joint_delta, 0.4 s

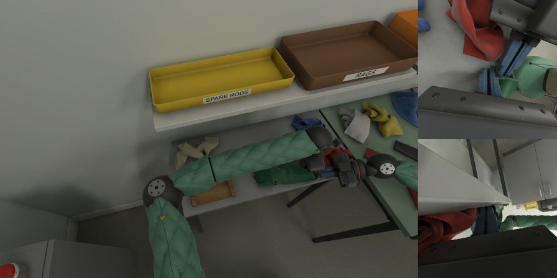R joints 60 78 -73 127 125 -31 125, 611 -234 18, 24 87 -44, -97 26 0, 3. L joints 82 13 -83 102 88 -81 -13, 644 -226 17, -8 -26 -96, -98 19 3, 4. Torso joints 454. Base. Camera 417 211 748, 52 -9 -85, -21 -98 -3

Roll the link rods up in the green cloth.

R501497498501494503505504 L499500499500499501500503 B500500500
